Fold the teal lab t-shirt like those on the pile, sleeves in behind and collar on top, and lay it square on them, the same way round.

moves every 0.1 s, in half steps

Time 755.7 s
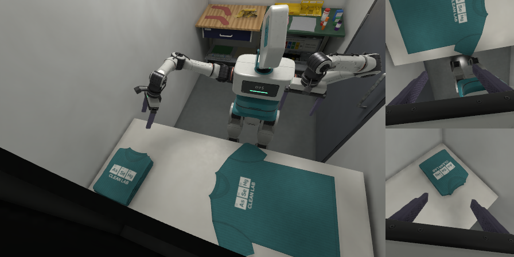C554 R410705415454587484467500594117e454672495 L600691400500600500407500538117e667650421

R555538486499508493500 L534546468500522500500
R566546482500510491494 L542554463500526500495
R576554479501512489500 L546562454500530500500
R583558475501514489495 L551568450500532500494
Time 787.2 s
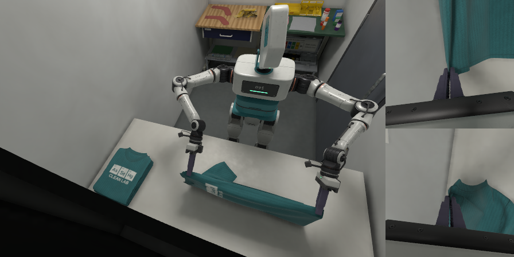C554 R465746349475565428522576561004e455693467 L609746298475565428522576561004e679697399

R504508518e494496511 L505508516e511494510
R507512522e493504514 L508512520e517498511
R507514526 L509512525
R509516530 L511518531
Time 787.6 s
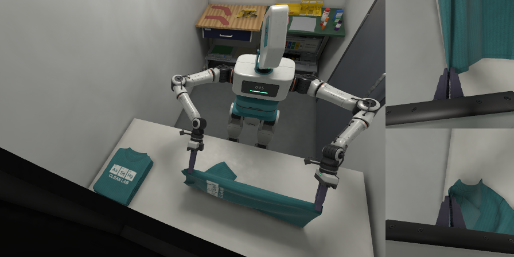C554 R466748354475565428522576561004e454693470 L611748302475565428522576561004e682697401

R510520532 L510518532
R512524533 L512522533
R511524535 L514526534
R511526535 L511528535
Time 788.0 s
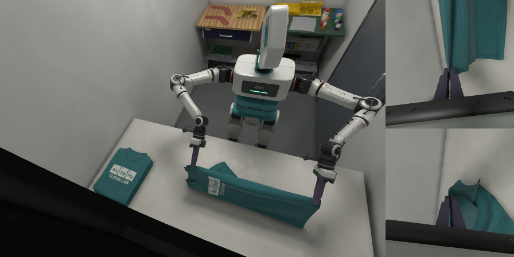C554 R469753361475564428522576561004e452695475 L614754310475565428522576561004e688700405

R511530535 L511528535
R512532533 L512530533
R512530533502500501500 L512532533
R510532532503500499500 L510534532503500499500
